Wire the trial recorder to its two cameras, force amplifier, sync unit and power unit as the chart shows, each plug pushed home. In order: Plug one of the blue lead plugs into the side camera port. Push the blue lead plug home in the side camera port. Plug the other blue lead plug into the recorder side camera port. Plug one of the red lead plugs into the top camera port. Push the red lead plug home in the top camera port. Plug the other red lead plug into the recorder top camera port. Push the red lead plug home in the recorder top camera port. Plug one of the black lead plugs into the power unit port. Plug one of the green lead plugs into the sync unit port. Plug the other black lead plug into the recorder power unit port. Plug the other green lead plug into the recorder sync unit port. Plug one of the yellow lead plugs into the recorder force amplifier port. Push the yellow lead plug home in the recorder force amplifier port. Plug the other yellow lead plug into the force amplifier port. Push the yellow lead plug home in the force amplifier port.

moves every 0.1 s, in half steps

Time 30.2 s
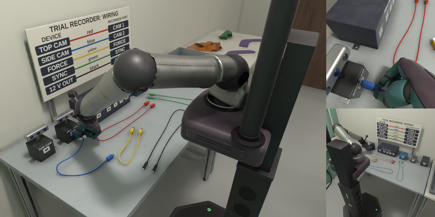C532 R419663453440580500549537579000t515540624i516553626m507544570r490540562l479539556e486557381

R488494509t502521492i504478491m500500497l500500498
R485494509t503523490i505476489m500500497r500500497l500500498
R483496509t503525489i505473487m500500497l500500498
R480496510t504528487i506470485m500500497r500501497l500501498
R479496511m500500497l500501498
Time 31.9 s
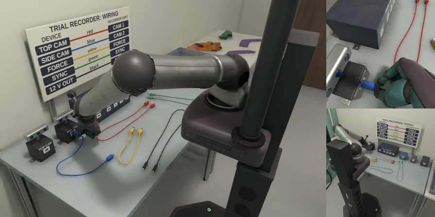C532 R418664454440580500549537579000t514541624i518553626m507545563r490543556l478542551e485558382

Rt501511496
Rt502506498i501491497m500500502r500499502l500499501
R500496500t502498500i500501499m500500504r500499504l501498505
Rt502492500i499509500m500497509r500498508
Rt502491501i499510500m500498508r500499505
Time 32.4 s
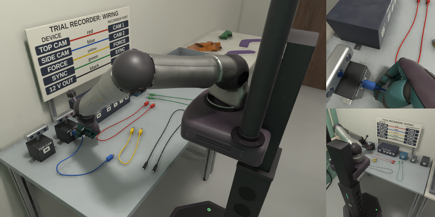C532 R417664454440580500549537579000t515537624i516557625m507543569r490541561l478540555e485558382

Rt501492501i499509500m499500506
Rt500496500i499506499m499501503r500500502l500500502
R504498501t500499500
R504496501m500500501r500500502
R512482501i500499501r500500502l500500502
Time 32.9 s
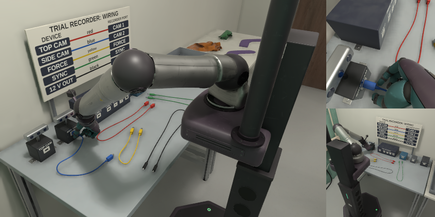C532 R417663454439580500549537579008t515531624i515564625m506544574r490541564l478540558e485557382

R519468502i500498501
R536456496r500499501
R547454489l501499501
R541464486
hold
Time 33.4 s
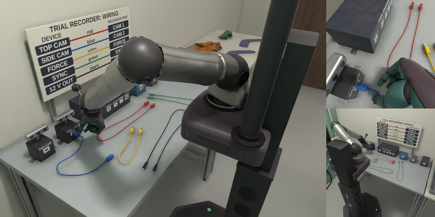C532 R424656453439579500548538579007t515531625i515563626m506544574r490540566l479539560e489550380

hold
hold
R504498501
hold
R504496501t500496500i500504500
R508478496
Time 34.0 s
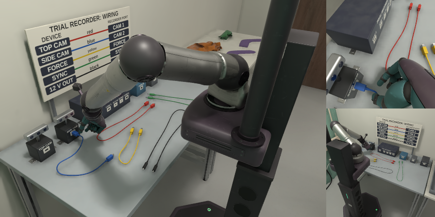C532 R424655452439580500549537579009t515530625i515564626m506544574r490540566l479539560e490549380

R513456493
R521430489
R527412485e550438485
R528410487
R525418487
